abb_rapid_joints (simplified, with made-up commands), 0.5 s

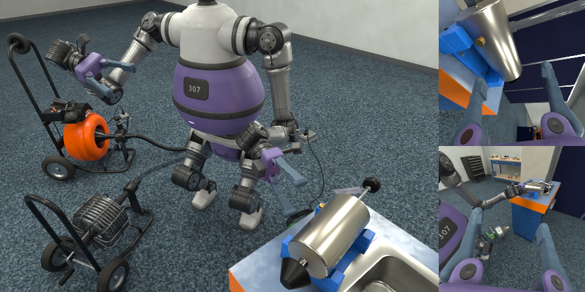R joints 46 19 -19 102 -77 86 -21, 457 -47 276, -15 95 -27, 96 7 -28, 100. L joints 6 15 4 114 -45 -65 -39, 517 500 112, 61 77 -15, 9 12 99, 100. Torso joints 144. Camera 955 587 575, -68 -43 -59, -50 87 -5
T_ROB_R: MoveAbsJ [46.2,18.9,-19.2,102.3,-77.3,85.9,-21.3], v10, fine, tool0;
T_ROB_R: g_MoveTo 100.0;
T_ROB_L: MoveAbsJ [6.0,15.1,4.1,114.3,-45.3,-65.4,-39.3], v10, fine, tool0;
T_ROB_L: g_MoveTo 100.0;
Set_torso [143.6];

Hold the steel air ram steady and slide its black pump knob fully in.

T_ROB_L: MoveAbsJ [22.4,8.6,6.2,97.9,-54.2,-81.6,-37.3], v150, fine, tool0;
